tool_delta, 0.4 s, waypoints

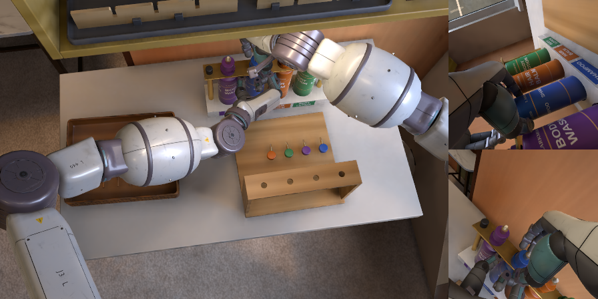R 81 971 587, 2 100 1, -42 0 91, 45, tips 21 25 153, 30 91 155, 6 91 154. L 83 1030 585, -12 26 96, -99 0 -12, 27, tips 22 -26 153, 22 -91 154, 8 -55 79. Base. Camera 1195, 0 94 34, 100 0 0

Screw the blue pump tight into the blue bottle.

R497500500499502425499t500500500i500500500m500500500 L500500500500500500485t503463489i506536489m500500500 B500500500
